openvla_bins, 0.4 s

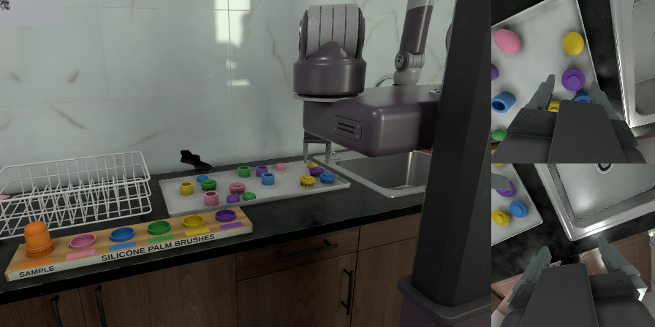R 477 -99 1066, 0 90 43, 99 -6 13, 94. L 265 -15 1247, 4 91 41, 98 3 -18, 68. Base. Camera 451, -2 -95 -31

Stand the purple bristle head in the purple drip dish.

128 128 128 128 128 128 255 129 139 128 128 130 129 185 128 128 128
